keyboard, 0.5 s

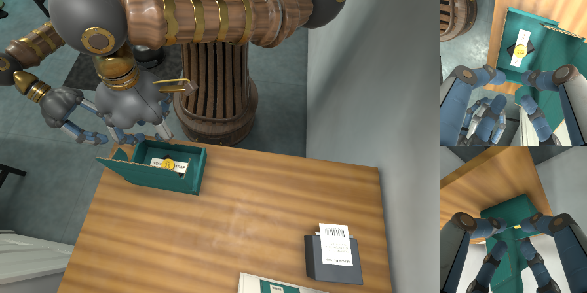R -385 610 309, 65 70 -30, 76 -62 21, 37, tips 0 -28 179, 28 0 179, 0 28 179, -28 0 179. L -187 459 245, -9 100 0, 76 7 -64, 40, tips 0 30 178, 30 0 178, 0 -30 179, -30 0 178. Base. Camera 1531, -3 92 39, 100 4 0

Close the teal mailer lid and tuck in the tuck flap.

R> d3 f3 s13 k10 q18 l4 L> a9 r39 s60 k1 e14 j1
